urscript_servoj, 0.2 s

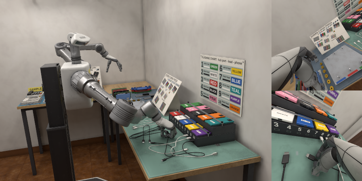R joints 38 71 -71 126 21 -74 114, 556 -329 3, 6 13 -99, 84 -54 -2, 5, tips 17 35 122, 18 66 123, 6 46 80, -11 43 71. L joints 77 139 -73 129 -70 52 -169, 356 448 333, 0 0 -100, -100 0 0, 104, tips 9 10 133, 25 -112 135, 6 -113 135, -11 -113 131. Torso joints 712. Base. Camera 86 -1536 633, 22 95 -24, 97 -24 -5
servoj([0.6651, 1.2478, -1.2405, 2.2065, 0.3604, -1.2927, 1.9903]) # right
rq_move(242) # right
set_thumb([0.017, 0.035, 0.122]) # right
set_index([0.018, 0.066, 0.123]) # right
set_middle([0.006, 0.046, 0.080]) # right
set_ring([-0.011, 0.043, 0.071]) # right
servoj([1.3436, 2.4189, -1.2675, 2.2470, -1.2255, 0.9001, -2.9581]) # left
rq_move(0) # left
set_thumb([0.009, 0.010, 0.133]) # left
set_index([0.025, -0.112, 0.135]) # left
set_middle([0.006, -0.113, 0.135]) # left
set_ring([-0.011, -0.113, 0.131]) # left
set_torso([0.712])
set_base([0.000, 0.000, 0.0000])

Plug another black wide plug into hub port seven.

servoj([0.6641, 1.2471, -1.2415, 2.2052, 0.3614, -1.2908, 1.9898]) # right
rq_move(255) # right
set_thumb([0.018, 0.039, 0.122]) # right
set_index([0.019, 0.062, 0.124]) # right
set_middle([0.007, 0.047, 0.080]) # right
set_ring([-0.011, 0.043, 0.072]) # right
servoj([1.3434, 2.4183, -1.2665, 2.2467, -1.2256, 0.9007, -2.9574]) # left
set_base([0.000, 0.000, -0.0003])
